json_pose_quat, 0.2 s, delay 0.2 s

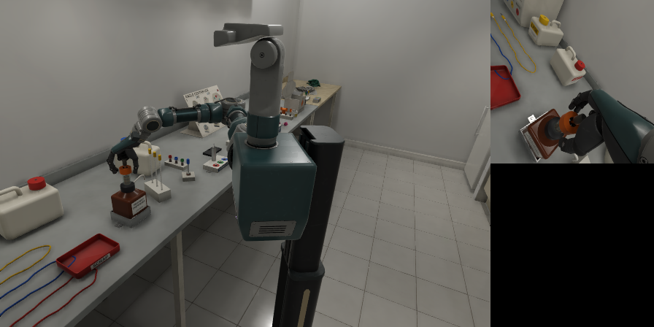R 479 -391 210, -1 0 -100, 99 -13 -1, 57, tips 15 10 124, 24 82 125, 6 83 125, -10 40 66, -21 39 60. Base. Camera 179 655 745, -13 -89 -43, -99 11 5
{"arm": {"position": [0.479, -0.391, 0.210], "rotation": [0.003, -0.751, -0.660, 0.003], "gripper": 0.057, "thumb": [0.015, 0.010, 0.124], "index": [0.024, 0.082, 0.125], "middle": [0.006, 0.083, 0.125], "ring": [-0.010, 0.040, 0.066], "little": [-0.021, 0.039, 0.060]}, "base": [0.000, 0.000, 0.000]}

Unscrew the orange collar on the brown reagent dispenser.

{"arm": {"position": [0.478, -0.393, 0.212], "rotation": [0.000, -0.950, -0.311, 0.002], "gripper": 0.058, "index": [0.024, 0.083, 0.125], "little": [-0.021, 0.039, 0.059]}}
